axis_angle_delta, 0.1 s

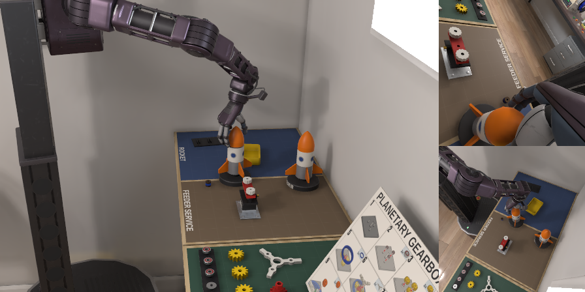R 480 -230 151, 28 8 -96, -92 -26 -29, 62, tips 12 2 105, 20 76 106, 6 76 106, -8 34 55, -18 33 50. Base. Camera -129 -1662 873, 32 84 -44, 93 -36 1

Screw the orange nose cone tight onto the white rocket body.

rotation: -0.25 0.14 -0.96 0.1; gripper: 5.1; thumb: 0.0 0.5 0.0; index: 0.0 -0.6 0.0; middle: 0.0 -0.5 0.0; ring: 0.0 0.0 -0.1; little: 0.0 0.0 -0.1
base: 0.0 0.0 0.0
